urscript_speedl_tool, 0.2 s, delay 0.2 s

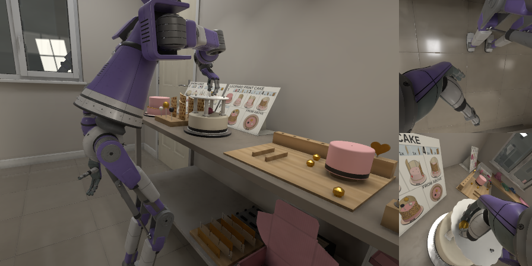R 77 65 1254, -1 100 0, 63 0 -78, 17, tips 15 31 124, 24 63 125, 6 63 125, -10 44 55. L -541 545 980, -22 40 -89, -25 -90 -35, 96, tips 15 12 123, 21 -106 124, 4 -106 125, -13 -107 122. Base. Camera 1079, 1 24 97, 100 -6 0

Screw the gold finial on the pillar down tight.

speedl(in_tool([0.001, 0.001, 0.001, -0.01, -0.01, -1.85]), a=5) # right
rq_move(199) # right
set_thumb([-0.002, -0.010, 0.002]) # right
set_index([0.000, 0.009, 0.001]) # right
set_middle([0.000, 0.014, 0.001]) # right
set_ring([0.000, 0.000, 0.000]) # right
speedl(in_tool([0.000, 0.000, 0.000, 0.00, 0.00, 0.00]), a=5) # left
rq_move(0) # left
set_thumb([0.000, 0.000, 0.000]) # left
set_index([0.000, 0.000, 0.000]) # left
set_middle([0.000, 0.000, 0.000]) # left
set_ring([0.000, 0.000, 0.000]) # left
set_base([0.000, 0.000, 0.00])
